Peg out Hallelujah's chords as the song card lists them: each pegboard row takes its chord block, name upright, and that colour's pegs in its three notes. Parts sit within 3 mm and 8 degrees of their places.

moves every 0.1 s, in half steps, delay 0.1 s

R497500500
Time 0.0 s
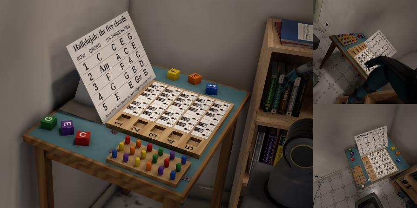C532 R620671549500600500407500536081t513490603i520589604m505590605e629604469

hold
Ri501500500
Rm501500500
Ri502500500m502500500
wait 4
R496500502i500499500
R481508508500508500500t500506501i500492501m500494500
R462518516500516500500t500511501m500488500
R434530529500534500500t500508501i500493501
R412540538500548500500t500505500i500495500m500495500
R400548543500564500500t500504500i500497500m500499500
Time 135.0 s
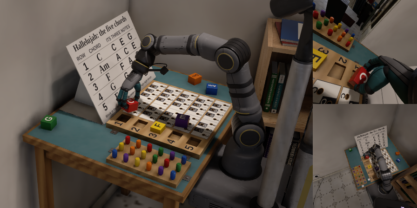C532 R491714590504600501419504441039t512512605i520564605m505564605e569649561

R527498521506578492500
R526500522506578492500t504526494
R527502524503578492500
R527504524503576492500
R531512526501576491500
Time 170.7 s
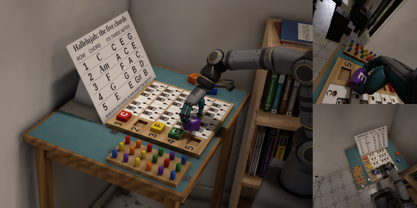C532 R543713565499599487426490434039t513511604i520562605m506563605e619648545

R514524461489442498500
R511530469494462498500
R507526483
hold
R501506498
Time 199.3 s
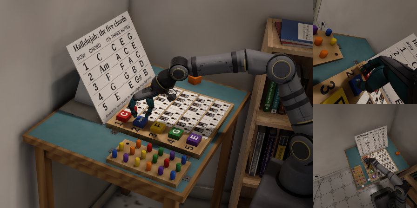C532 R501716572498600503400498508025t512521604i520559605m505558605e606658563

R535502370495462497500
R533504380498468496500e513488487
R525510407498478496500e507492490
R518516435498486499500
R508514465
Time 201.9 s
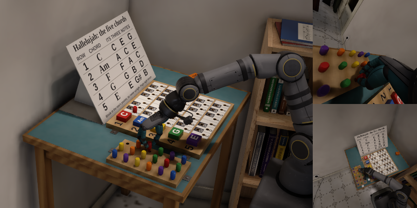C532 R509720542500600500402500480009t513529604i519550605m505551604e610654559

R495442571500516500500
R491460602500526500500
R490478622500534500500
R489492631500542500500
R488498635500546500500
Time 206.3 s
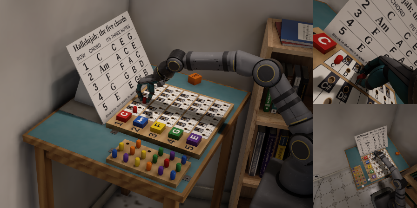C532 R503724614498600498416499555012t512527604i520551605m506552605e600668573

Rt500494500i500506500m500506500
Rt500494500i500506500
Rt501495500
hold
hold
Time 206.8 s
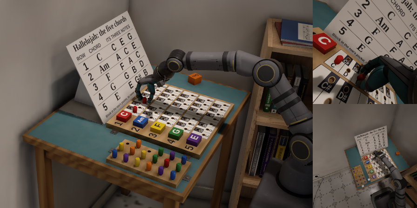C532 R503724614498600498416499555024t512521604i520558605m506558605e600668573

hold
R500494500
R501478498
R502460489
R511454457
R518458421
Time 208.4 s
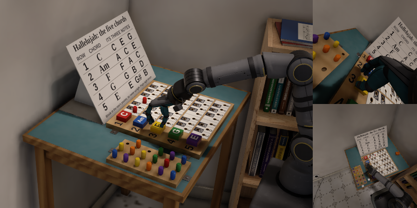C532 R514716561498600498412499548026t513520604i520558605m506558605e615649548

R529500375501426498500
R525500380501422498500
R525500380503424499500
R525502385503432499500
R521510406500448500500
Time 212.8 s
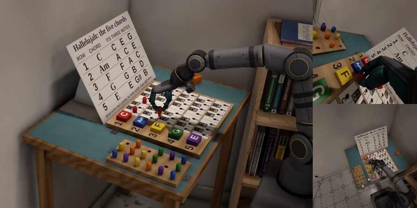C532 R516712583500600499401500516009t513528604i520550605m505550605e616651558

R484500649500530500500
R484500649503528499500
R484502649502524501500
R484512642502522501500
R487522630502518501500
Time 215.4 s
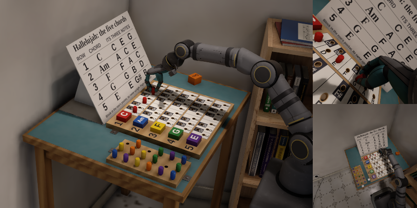C532 R511722632500600500410500543009t513528604i520549605m505550605e601672578

hold
R500506500503500502500
R501510498507500504500
R501512498
R501510498t500507497i499498499m500496498
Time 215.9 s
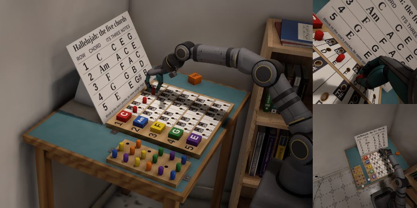C532 R512723631499600502410498543009t513528604i520549605m505550605e601671578

Rt500502500i500499500m500499500
Rt500499500i500501500m500501500
Rt500499500i500501500m500501500
Rt500498500i500502500m500502500
Rt500498500i500503500m500503500
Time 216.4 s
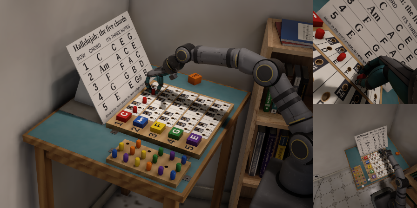C532 R512724631498600503410497543012t513526605i520551605m505552605e602670578

Rt500494500i500506500m500506500
Rt500494500i500506500m500506500
hold
Rt500498500
R502498501
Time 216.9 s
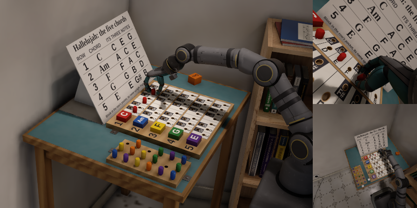C532 R512725631498600503410497543025t512520605i520558605m505558605e602670578

hold
R500494500i500501501
R499478497
R497460491
R489452462500496500500
R479458426500490500500
R469472394498484499500
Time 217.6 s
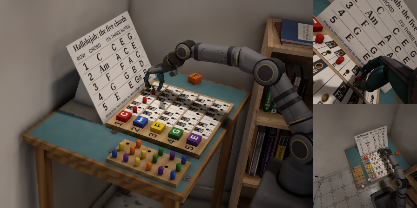C532 R511720630498600503410497543026t512520605i520559606m505559605e602669576

R464484376498480499500
R462494368498478499500
R462496363498474499500
R462498363498472499500
R462498363498470499500e492492476
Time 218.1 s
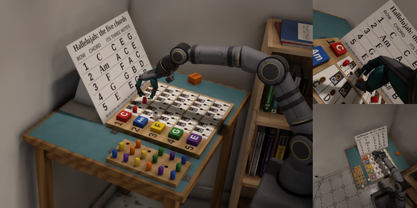C532 R504716606498600502405498531026t512520605i520559606m505559605e602663568

R461500365498470499500
R461500365498468499500
R461500365498468499500
R461498365498468499500
R461498365498470499500
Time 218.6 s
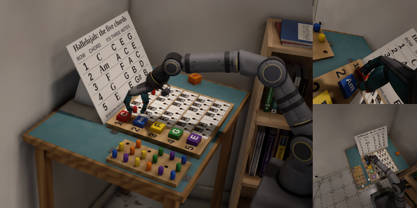C532 R495716578499600501400499510026t512520605i520559606m505559605e599662563

R462498363498472499500
R462500363498474499500
R461500365498474499500
R462502371498478499500
R466504380498482499500
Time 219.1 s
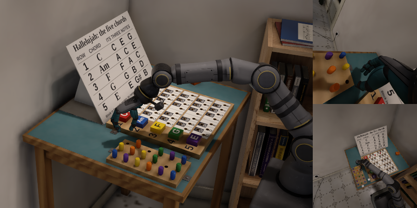C532 R487716551500600500401500490026t512520605i520559606m505559605e591665556

R474510404500486500500
R482516433
R490514465
hold
R499502497
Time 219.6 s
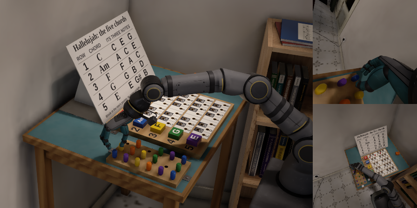C532 R481719532500600500402500480026t512520605i520559606m505559605e584670549

hold
hold
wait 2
R501512503
R501524503t500504500i500495500m500497500
R501530503t500506500i500493500m500495500
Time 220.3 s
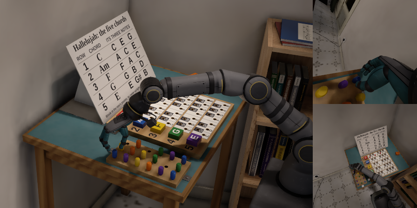C532 R481719532500600500402500480026t512520605i520559606m505559605e584670549

R501526503i500493500m500495500
R502518501t500505500i500494499m500495500
R500510500t500501499i500497499m500499499
Rt501505499i499496499m500497499
Rt501509497i499495498m500496498
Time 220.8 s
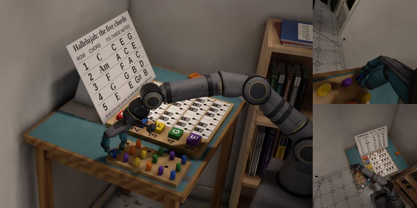C532 R481724532500600500402500480012t513526605i520550605m505553605e584671550

Ri499495499
R501496503t500506498m500497499
R501490503
R501482503
R502464504t501506498
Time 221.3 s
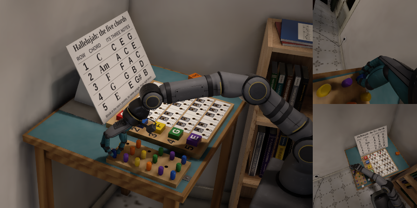C532 R481724532500600500402500480010t513528604i520549605m506552605e584671550

R505446510t501507498
R518438538500504500500
R534442570500510500500
R547460600500518500500m500497499
R555478617500522500500
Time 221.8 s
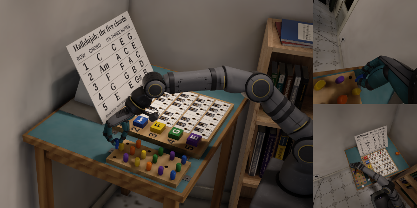C532 R484714538500600500401500483009t513528604i520548605m506551605e589666553

R559492626498526499500t501508498
R561498630498528499500i499496498m499496499
R562498629500530500500i499495498e560468529
R562498629500532500500t501508498
R562500629501534498500
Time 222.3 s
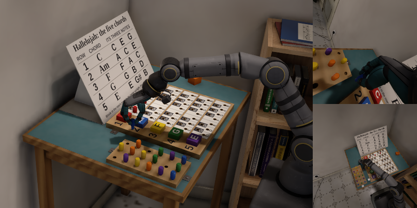C532 R495712561500600499400500500009t513528604i520548605m505551605e600659558

R561500630501534498500t501509497m500496498
R561500630501534498500
R561498630500534500500
R562500629500534500500
R562500629500534500500
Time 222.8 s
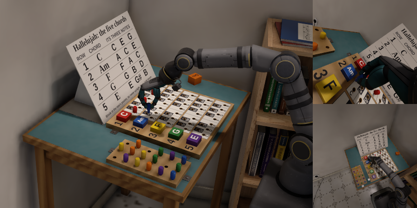C532 R508712587500600500403500523009t513529604i520548605m505551605e609655561

R562500629501532498500
R561500630501532498500
R559500629500528500500
R560502627500526500500
R557512621500522500500
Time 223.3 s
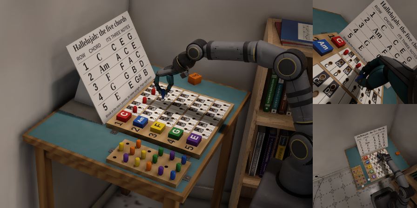C532 R521712613500600500410500545009t513529604i520548605m505551605e613655564

R552522608500518500500
R537536579500512500500
R522542547
R509534520
R503520507t500508498
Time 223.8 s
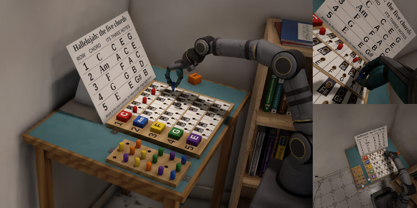C532 R530717632500600499416500555008t513529604i520548605m505551605e614658571

hold
R500502500
hold
hold
hold
hold
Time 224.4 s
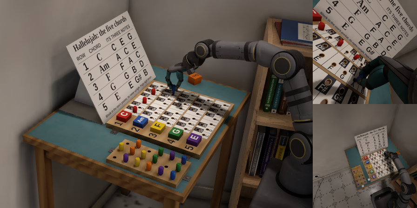C532 R531720633500600500416500555009t512528604i520548605m505551605e613659572

R498500499
R498502499
hold
R498504499
R498506499
R500508500
R500510500
R500512500
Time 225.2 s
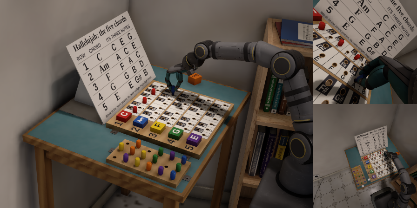C532 R530721633500600500416500555009t512528604i520548605m505551605e613659572

hold
R500506500
hold
hold
hold
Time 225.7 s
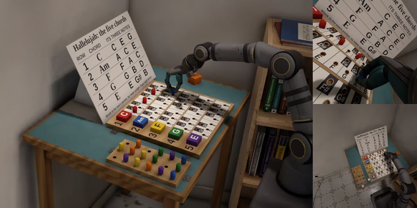C532 R530722632500600500416500555009t512528604i520548605m505551605e613659572

R501506498505500503500
R502510497508500505500
R502512497
R501512498505500503500t500507498i500497499
Rt500502500i500499500m500499500
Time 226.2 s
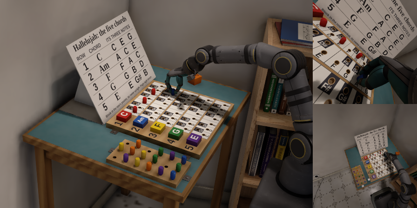C532 R530724632498600503416496555009t512528604i520548605m505551605e614658571

R500502500t500499500i500501500m500501500
R500498500t500499500i500502500m500502500
R500494500t500498500i500502500m500502500
R501478498t500498500i500503500m500503500
R501462491t500494500i500507500m500506500
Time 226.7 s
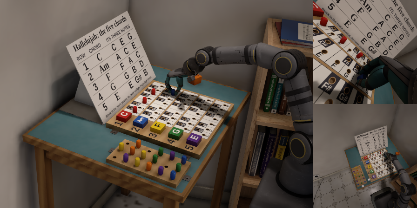C532 R530724632497600504416495555013t512526604i520550605m505553605e614658571

R502454461i500507500m500505500
R504458424i500506500
R507470390t501498500
R507484371
R510494363
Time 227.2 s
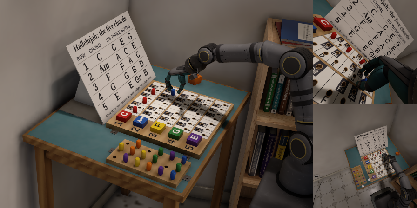C532 R531716620497600504416495555025t512521604i520558605m505558605e617653563

R510498361m501500500
R511500359498490499500
R508500360498478499500
R510500361497462498500
R510500361498450496500
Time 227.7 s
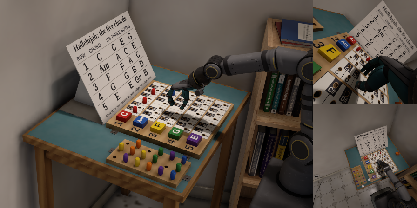C532 R532716591497600504413495549025t513520604i520558605m506558605e624647546

R510500361498438496500
R508500360498430496500
R507500361498424496500
R506498363495422497500
R507498361495424497500
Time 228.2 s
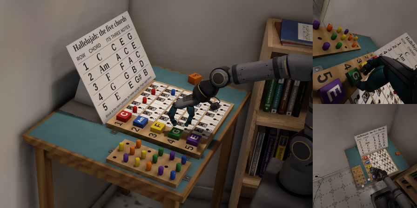C532 R534716563498600502400498507025t513520604i520558605m506558605e630646537

R507498361497428498500
R506500366498436496500
R507504376499446497500
R505510401498462499500
R504516431498476499500
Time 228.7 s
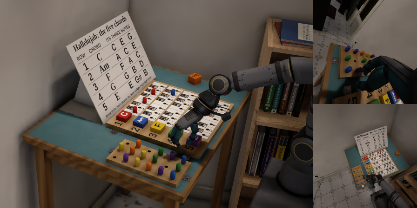C532 R535716536500600501407500463025t513520604i520558605m506558605e632646535

R502514463
R501508484498494499500
hold
R498502499
hold
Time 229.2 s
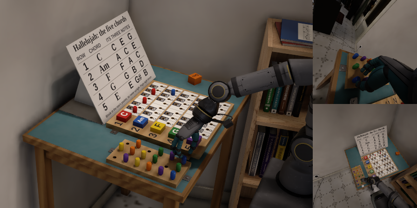C532 R536719529500600500410500455025t513520604i520558605m506558605e631646535

R499500502
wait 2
R501512503
R499524502t500502500i500498500m500498500
R499530502t500505500i500496500m500496500
R499528502m500496500
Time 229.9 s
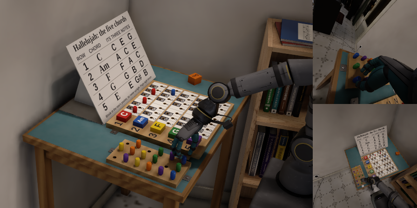C532 R535720529500600500410500455025t513521604i520558605m506558605e630646536

R501520503t500504500i500496500m500496500
Rt500504500i500496500m500496500
Rt500504500i500496500m500496500
Rt500501500i500499500m499500500
Rt500505498i500498499m499498499
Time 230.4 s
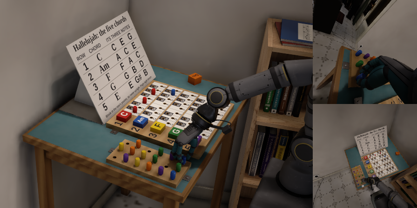C532 R535724529500600500411500455013t513527604i520552605m506552605e629646537

R499496502t500509497i499497499m499496498
R499492502t501510497i499496499
R499482502t501508498i499495499
R499464502m500496499
R496446509500502500500i499494498
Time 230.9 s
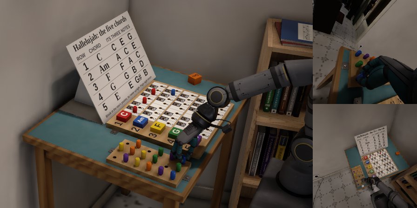C532 R535723529500600500410500455009t513529604i520552605m505551604e629646537

R484438540500510500500t501508498
R469444573500522500500m500496498
R457462603500534500500
R449480619500542500500
R445492629500550500500
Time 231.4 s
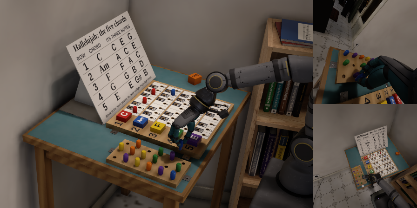C532 R532713538500600500407500464009t513529604i520551605m505550604e629646537

R443498632500554500500
R443500632500558500500
R443500632502558501500
R443500632502556501500
R444502630502552501500e443526551
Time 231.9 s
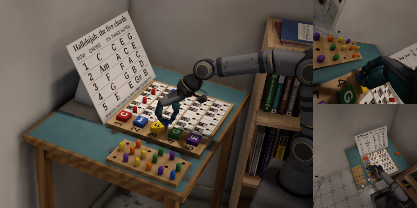C532 R521712564501600499400501500009t513529604i520550605m505550604e620648546

R445512624502544501500
R451524611502536501500
R465538580502524501500
R481544547
R491534521t500509497m500497499
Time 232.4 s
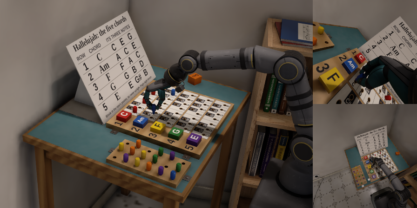C532 R511715588501600499405501530009t513529604i520550605m505550604e609654556

R497520508
hold
hold
hold
hold
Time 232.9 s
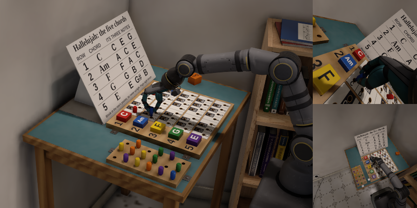C532 R510720590500600500405500532009t513529604i520550605m505550604e607655557

hold
R501502498
hold
R501504498
hold
R500506500
R500508500
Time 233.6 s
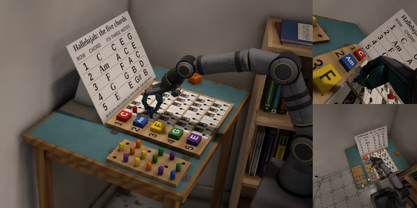C532 R510720590500600500405500532009t513529604i520550605m505550604e607655557

R500510500
R500510500
R500508500
hold
hold
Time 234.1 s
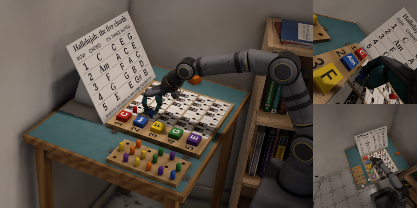C532 R510722590500600500405500532009t513529604i520550605m505550604e606655557

R501502503
hold
hold
R500500500
hold
hold
